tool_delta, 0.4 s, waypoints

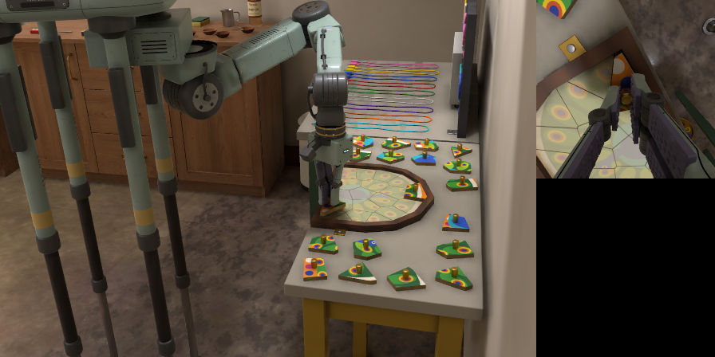R 104 655 1232, 0 100 0, -69 0 73, 10. Base. Camera 707, -2 44 90, 100 5 0

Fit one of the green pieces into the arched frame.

R501498508500500502490 B500500500
